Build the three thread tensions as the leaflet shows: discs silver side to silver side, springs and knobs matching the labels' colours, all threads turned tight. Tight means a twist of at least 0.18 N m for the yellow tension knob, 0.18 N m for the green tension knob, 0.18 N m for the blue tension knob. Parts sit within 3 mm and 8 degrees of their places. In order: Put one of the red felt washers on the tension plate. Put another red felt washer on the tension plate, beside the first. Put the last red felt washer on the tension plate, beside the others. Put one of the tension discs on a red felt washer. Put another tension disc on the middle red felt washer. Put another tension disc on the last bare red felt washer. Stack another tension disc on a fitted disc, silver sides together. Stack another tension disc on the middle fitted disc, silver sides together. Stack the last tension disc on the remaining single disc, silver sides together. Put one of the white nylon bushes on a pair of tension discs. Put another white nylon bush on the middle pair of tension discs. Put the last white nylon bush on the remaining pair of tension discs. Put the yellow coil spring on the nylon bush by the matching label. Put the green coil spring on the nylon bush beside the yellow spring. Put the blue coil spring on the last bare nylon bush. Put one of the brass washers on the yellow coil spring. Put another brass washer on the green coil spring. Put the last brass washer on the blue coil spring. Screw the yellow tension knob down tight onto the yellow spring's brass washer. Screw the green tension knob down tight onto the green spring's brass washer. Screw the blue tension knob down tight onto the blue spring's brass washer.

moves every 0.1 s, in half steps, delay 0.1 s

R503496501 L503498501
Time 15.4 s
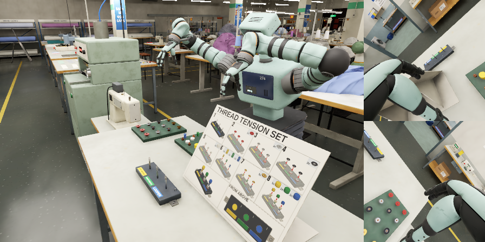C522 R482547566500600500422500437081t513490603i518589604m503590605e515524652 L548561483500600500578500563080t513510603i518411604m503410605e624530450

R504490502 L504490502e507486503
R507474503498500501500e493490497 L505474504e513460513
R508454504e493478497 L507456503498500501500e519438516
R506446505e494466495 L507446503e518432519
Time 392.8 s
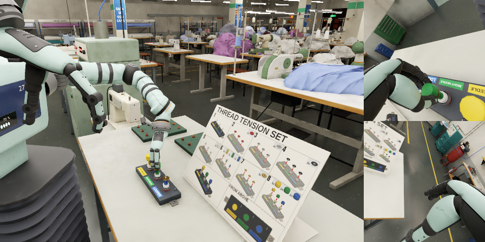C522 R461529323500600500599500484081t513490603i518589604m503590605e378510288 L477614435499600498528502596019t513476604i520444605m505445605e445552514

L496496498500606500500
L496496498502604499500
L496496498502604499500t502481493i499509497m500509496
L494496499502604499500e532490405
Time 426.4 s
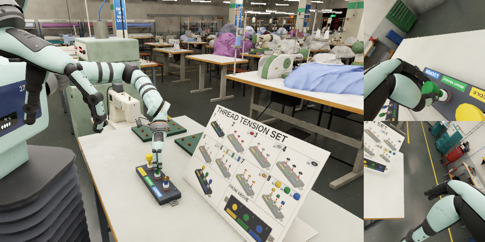C522 R461529323500600500599500484081t513490603i518589604m503590605e378510288 L477616435501600497491503600017t518474604i519442605m505446605e442550520

L492496498500528500500t495469484
L490496500501518502500
hold
hold
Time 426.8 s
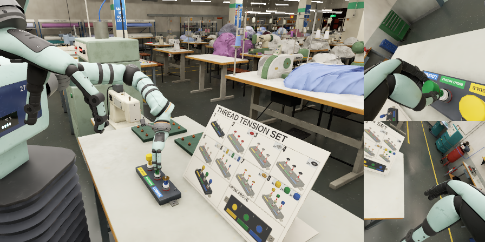C522 R461529323500600500599500484081t513490603i518589604m503590605e378510288 L478616435500600497503503600017t520474603i519442605m505447604e442551518

L487496499500510500500t492469484i499519493m500514493
L486494500500516500500
L486494500501518502500t491469484i499518494
L487496499501518502500
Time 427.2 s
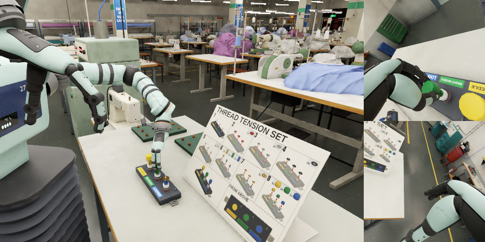C522 R461529323500600500599500484081t513490603i518589604m503590605e378510288 L477616435501600497509503600016t518473603i520442605m503447605e443552518

L487496499501514502500
Lt491470484i497516494
hold
hold
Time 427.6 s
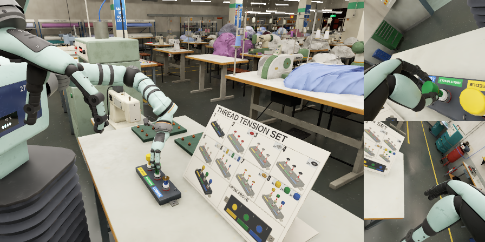C522 R461529323500600500599500484081t513490603i518589604m503590605e378510288 L477616435500600497515503599016t517474603i521443605m503447605e443552517

L488496501501510502500
L490496500501516502500
L490496500501518502500t491470484m502515492
L488496501501518502500
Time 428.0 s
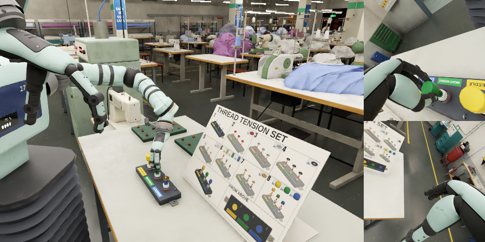C522 R461529323500600500599500484081t513490603i518589604m503590605e378510288 L477616435500600497521503598016t516474603i521443605m503446605e444553516

L487496499501514502500
hold
hold
L496496501500500500500
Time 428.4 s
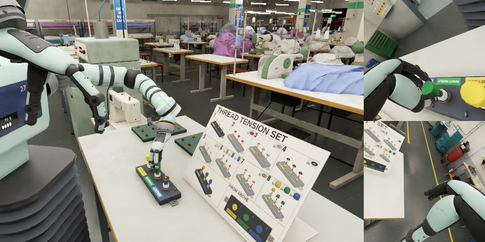C522 R461529323500600500599500484081t513490603i518589604m503590605e378510288 L477616435500600497527503596017t515474603i521443605m504446605e444554515

hold
Lt494468484i496519494m500517492
L492494506t514478489i496519494m498517492
Lt513491498i496517494
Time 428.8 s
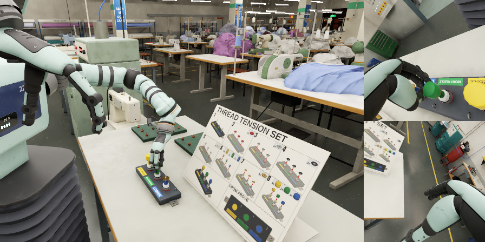C522 R461529322500600501599500484081t513490603i518589604m503590605e378510288 L478616434500600497527503596000t502450592i521448604m506451603e444554515

L496494512i497517494m500515493
hold
Lt505496499i498518493m504514493
Lt503498499i497516493m503512493
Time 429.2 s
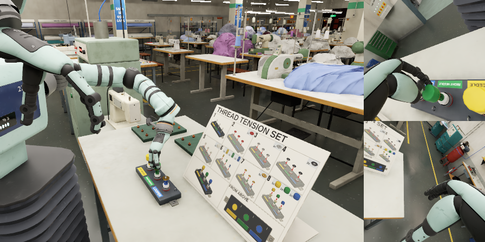C522 R460529322500600500599500484081t513490603i518589604m503590605e378510288 L477615434500600496527503596000t513444592i521450604m501455603e444554514

L495496513502502499500t501510506i497508497m503504497
L491496516503506501500t499529511i497495500m502491501
Lt498533512i498488501m500484502
L490496517t499537512i499487501m501482502
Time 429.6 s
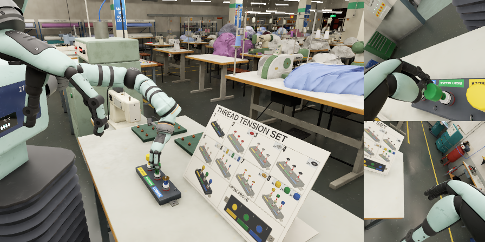C522 R461530322500600501599500484081t513490603i518589604m503590605e378510288 L477615433499600497530503595000t513447593i521448605m504451603e445554514

L494494516500502500500t500545511m501487501
L499490520t501553509i500497500m501495500
L501480523t503558507
L505470533502498499500t504559505m500501500
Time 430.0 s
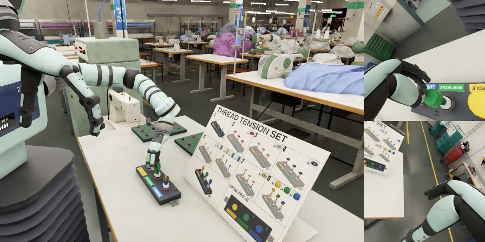C522 R460530321500600501599500484081t513490603i518589604m503590605e378510288 L475614432499600497531503595007t510456596i520437606m506437605e445553514

L508472550501494502500t507549501
L516474555500488500500t504504500
L522478560500478500500t501481503
L525486565501468502500t497476502
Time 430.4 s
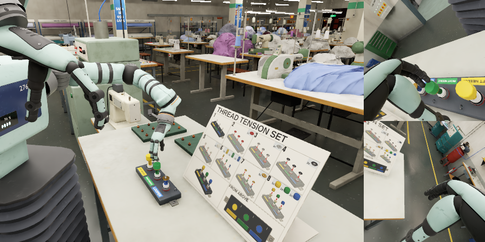C522 R461529324500600500599500485081t513490603i518589604m503590605e378511288 L479608444500600497524503597056t516506603i520437605m506437605e440549522

L527492568500464500500t497483500
L530494569502464499500e473480531
L535496568502464499500e479482522
L538498566500464500500e479488519
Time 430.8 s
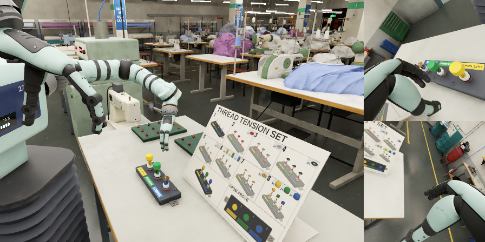C522 R460529323500600500599500484081t513490603i518589604m503590605e378510288 L486607458500600498497502600035t513485604i520437605m505437605e433545529

L540498562500464500500
L542498558500464500500
L546496556502464499500
L546496553502464499500
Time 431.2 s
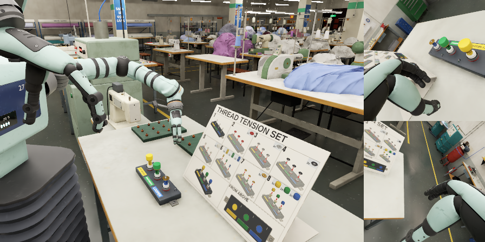C522 R461529323500600500599500484081t513490603i518589604m503590605e378510288 L495607472500600497470503595034t513485604i520437605m505437605e430543532

L548496552501462497500
L551498550501462497500
L554498548500464500500
L558498543500464500500
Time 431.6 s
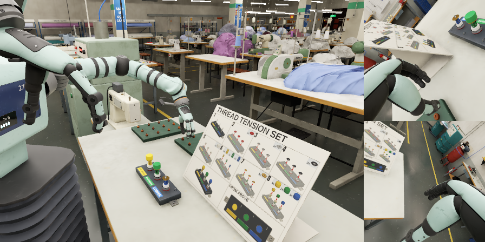C522 R460529323500600500599500484081t513490603i518589604m503590605e378510288 L507607483501600498444503583034t513485604i520437605m505437605e431544531

L562500540502464499500
L562504538502464499500
L563508535501464497500e530506470
L563514532502464496500
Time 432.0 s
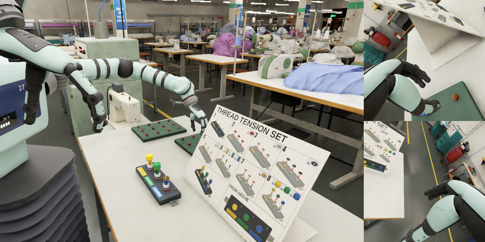C522 R461529323500600500599500484081t513490603i518589604m503590605e378510288 L521608492501600498424502565034t513485604i520437605m505437605e436545526

L562524528503462498500
L556534522502468499500
L539540514502482499500
L522542507
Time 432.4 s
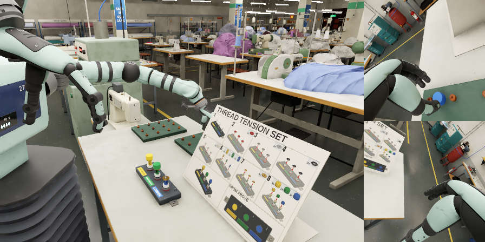C522 R461529323500600500599500484081t513490603i518589604m503590605e378510288 L534615498501600498410502544034t513485604i520437605m505437605e444552516

L508534502501498497500
L499522498
hold
L496500498502500499500
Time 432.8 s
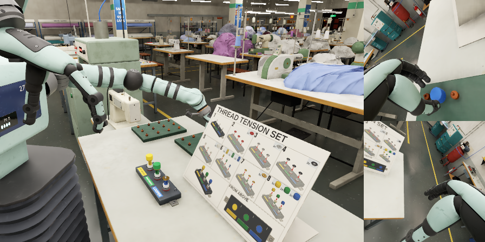C522 R461529323500600500599500484081t513490603i518589604m503590605e378510288 L536622499502600498410503543034t513485604i520437605m505437605e445556513

hold
L497496499
hold
hold
L496494498
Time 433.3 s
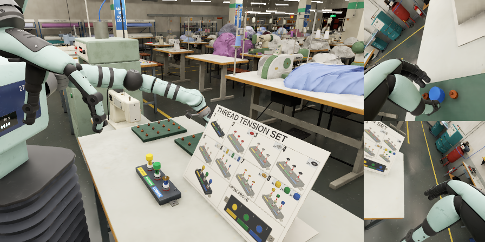C522 R461529323500600500599500484081t513490603i518589604m503590605e378510288 L536622499503600499410503543034t513485604i520437605m505437605e445556513

hold
hold
L497508499
L499520498
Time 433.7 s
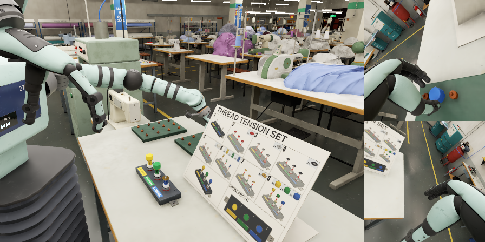C522 R460529323500600500599500484081t513490603i518589604m503590605e378510288 L536623499503600499410503543034t513485604i520437605m505437605e445556513

L499522498
L497516499
L497506499
hold
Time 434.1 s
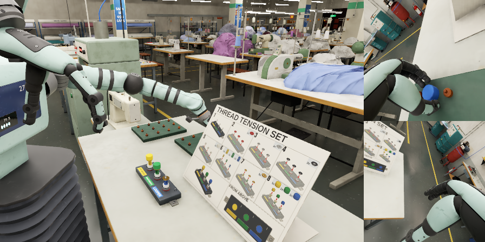C522 R461529323500600500599500484081t513490603i518589604m503590605e378510288 L536627499502600499410503543034t513485604i520437605m505437605e446560510

hold
Lt500499500i500503500m500502500
Lt500497500i500505500m500505500
Li500506500
Lt500496500i500506500m500505500
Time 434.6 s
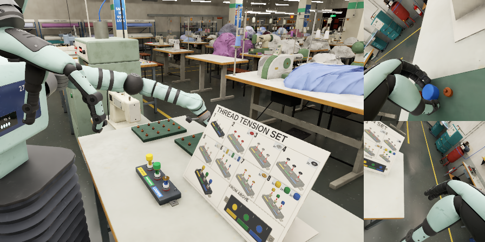C522 R461529323500600500599500484081t513490603i518589604m503590605e378510288 L536627499503600499410503543030t513483604i520441605m505441605e446560510

Lt500496500i500506500m500505500
Lt500496500i500506500m500505500
Lt500501500i500506500m500505500
Lt500497499i499502499m500501499
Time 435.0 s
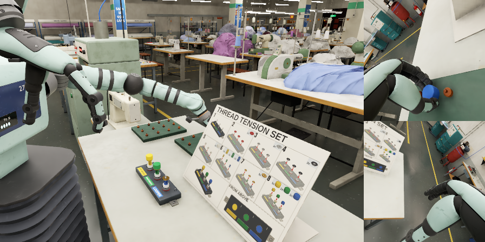C522 R461529323500600500599500484081t513490603i518589604m503590605e378510288 L536627499503600499410503543022t513481604i521447606m505445605e446560510

Lt501491498i499502498m500502498
Lt501485497i499503498m500503498
Lt501487498i499505499
L496488501i499506499m500505499
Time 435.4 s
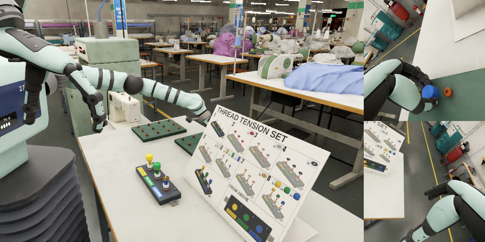C522 R461529323500600500599500484081t513490603i518589604m503590605e378510288 L536627499503600499410503543020t513479604i520447605m506445605e446560510

L496478501i499507498m499506498
L496468501
L492458496
L476440490500504500500
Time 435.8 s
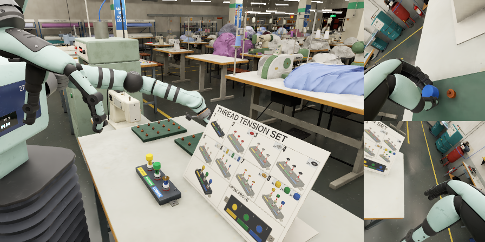C522 R461529323500600500599500484081t513490603i518589604m503590605e378510288 L536622499503600499410503543019t513479604i521448605m505446605e444555514

L454428483500510500500e472434555
L433436473498512501500
L417450464498514501500
L411468455499518503500
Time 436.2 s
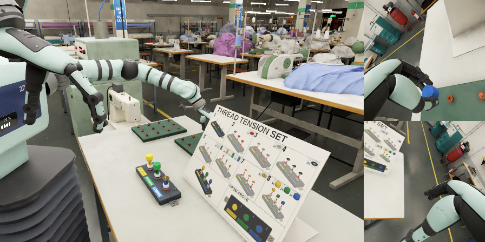C522 R460529323500600500599500484081t513490603i518589604m503590605e378511288 L525609494503600499413503549019t513479604i521448605m505446605e436541527

L411482447499518503500
L412490439498518501500
L418494433498518501500
L424496428499518503500
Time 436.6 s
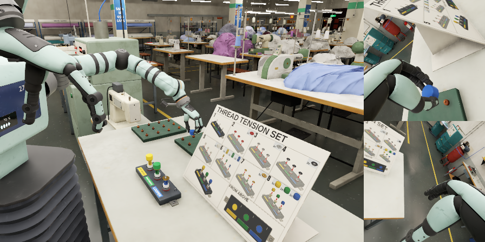C522 R461529323500600500599500484081t513490603i518589604m503590605e378511288 L506606482503600499420503559019t513479604i521448605m505446605e429534533

L431498424499518503500
L439498418499520503500
L448498414498520501500e522500483
L455498410498518501500
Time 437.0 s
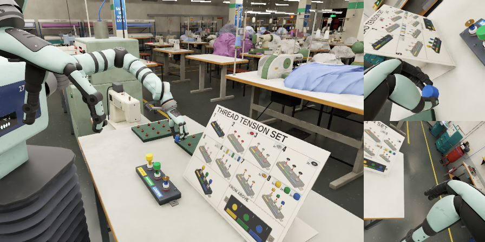C522 R460529323500600500599500484081t513490603i518589604m503590605e378511288 L493606465502600499429503570019t513479604i521448605m505446605e430534532

L462496402498518501500t500489497i499505499
L471498401500518500500
L479500398500516500500
L484502399500514500500
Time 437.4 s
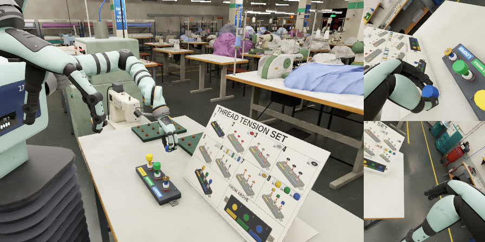C522 R461529323500600500599500484081t513490603i518589604m503590605e378510288 L486606444502600498439502579019t513479604i521448606m505446605e440538522

L490504405500512500500
L496506416498508501500
L498510433
L499512460499500498500
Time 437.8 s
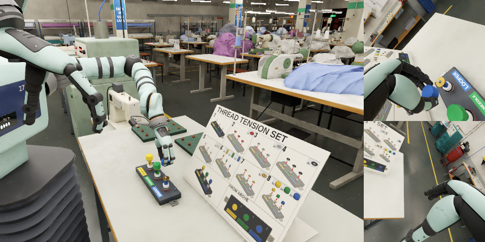C522 R461529323500600500599500484081t513490603i518589604m503590605e378510288 L484608424500600498445502583019t513479604i521448606m505446605e449543509

L499514481
L498508494
hold
hold
